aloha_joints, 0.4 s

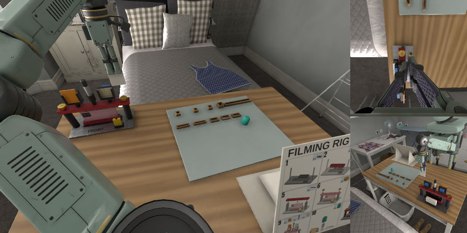R joints -51 115 73 72 68 114 59, 747 99 283, -5 -1 -100, -100 -3 5, 3. Torso joints 600. Base. Head -12 46. Camera 235 -16 531, 68 -14 -72, -20 -98 0
[-0.892, 2.007, 1.278, 1.256, 1.183, 1.996, 1.026, 0.02, 0.600, 0.000, 0.000, 0.000, -0.202, 0.798]

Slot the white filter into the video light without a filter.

[-0.916, 1.997, 1.334, 1.138, 1.241, 1.989, 1.201, 0.00, 0.601, 0.000, 0.000, 0.000, -0.203, 0.798]
